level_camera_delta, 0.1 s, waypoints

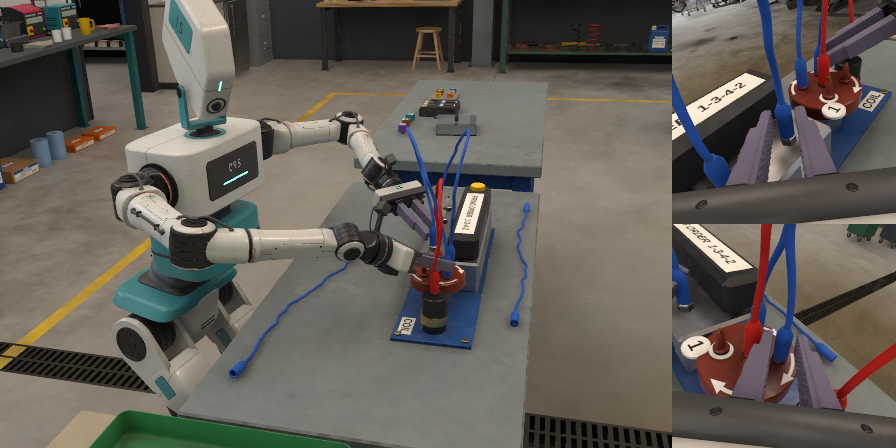R 209 697 1430, 81 42 42, 48 -7 -87, 26. L 201 696 1605, 46 34 -82, -87 1 -49, 26. Base. Camera 826, -1 38 92, 100 4 0

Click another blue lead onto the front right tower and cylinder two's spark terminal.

R460490480500500501500 L480490530500500500500 B500500500
